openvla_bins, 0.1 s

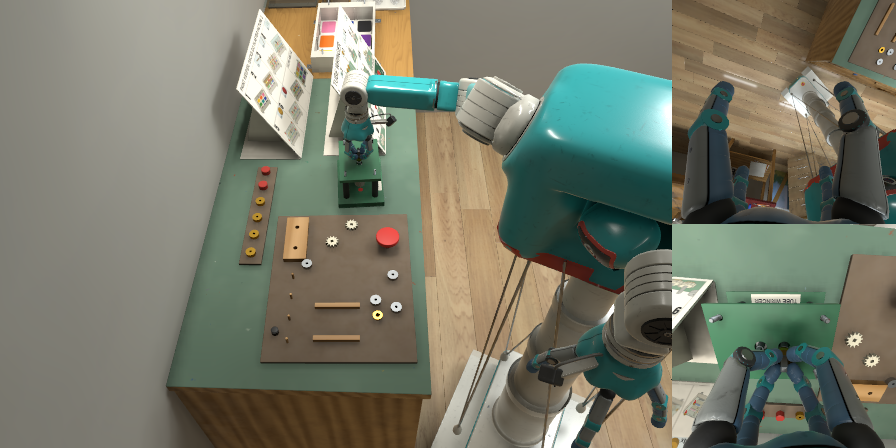R 62 -192 1484, 7 63 77, -69 59 -42, 11, tips 0 -12 122, 13 0 122, 0 13 122, -13 0 122. L 313 204 662, 6 63 77, -87 -34 35, 126, tips 0 73 123, 73 0 123, 0 -73 123, -73 0 123. Base. Camera 1165, -6 -63 -77

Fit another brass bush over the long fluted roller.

128 129 130 128 123 122 0 128 128 128 128 128 128 128 128 128 128 128 128 128 128 128 128 128 128 255 128 128 128 128 128 128 128 128 128 128 128 128 128 128 128
